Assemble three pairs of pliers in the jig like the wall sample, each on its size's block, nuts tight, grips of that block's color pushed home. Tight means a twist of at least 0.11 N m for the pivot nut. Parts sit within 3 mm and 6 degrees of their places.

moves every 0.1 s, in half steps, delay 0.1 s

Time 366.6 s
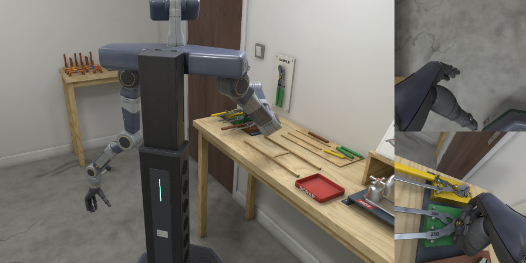C525 R570684701500600504514496599003t518534605i518559608m507545562r490542556l478542551e578654599 L377783625543588478579452461096t515512623i521394624m504394625r487393622l472396602e427673603

R499502496501610498500
R499502496501612498500
R499502496499612498500e452472580
R499502496498610499500
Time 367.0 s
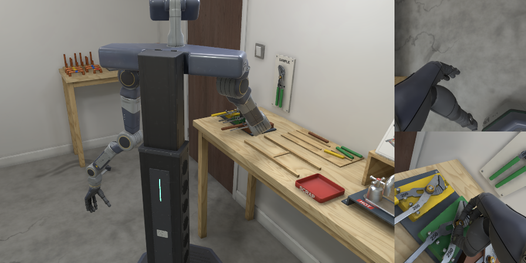C525 R570684700502600502581497558003t518534605i518559608m507545562r490542556l478542551e568652612 L377783625543588478579452461096t515512623i521394624m504394625r487393622l472396602e427673603

R499502496500608500500
R501502496501602498500
R501502496499592498500t500505498i501493497r500501499
R499502496498558499500t500502499i500498499r500501500
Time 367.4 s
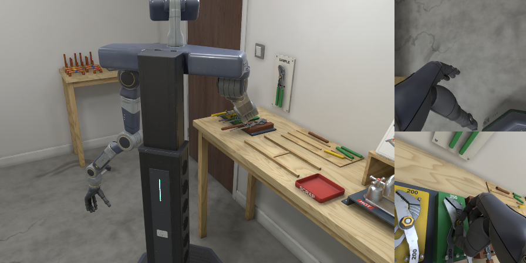C525 R570684700504600499597496478003t517534606i518559608m507545562r490542556l478542551e555641629 L377783625543588478579452461096t515512623i521394624m504394625r487393622l472396602e427673603

R501500496500518500500t500499500i500501500r500499500
R503498497500470500500t500498500i500502500r500499500
R505498497500430500500t500496501i499503500e552548445
R505500497499406502500i499503500
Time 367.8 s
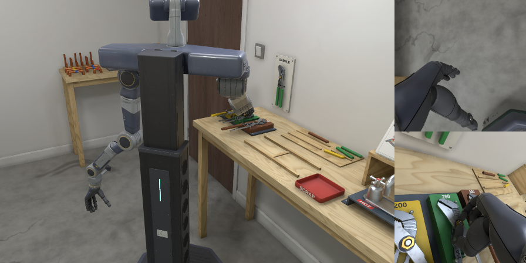C525 R570684700504600499599496485005t517532606i518560608m507545562r490541556l478542551e558644626 L377783625543588478579452461096t515512623i521394624m504394625r487393622l472396602e427673603

R503500497499396502500t500497500
R501498498502390501500i500501500
R500498500502388501500i500501500m500500501r500500501l500500501e555534415
R502498501500390500500t500501500i500501500m500499505r500499504l500499501
